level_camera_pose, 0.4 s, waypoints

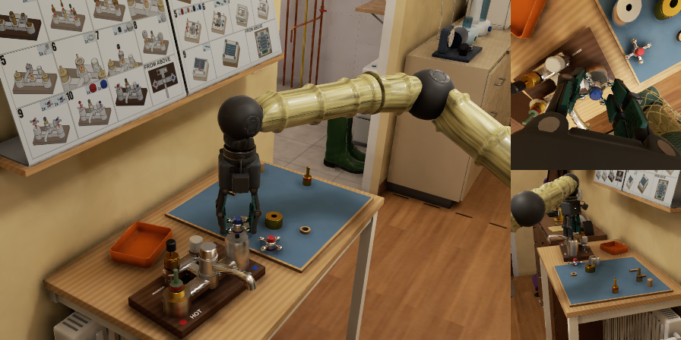R -17 643 1003, -1 100 0, 100 1 9, 49. Base. Camera 781, 1 46 89, 100 -3 0
R496661501499600500600501509049 B500500500

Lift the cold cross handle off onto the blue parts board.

R496657501500600500600500509040
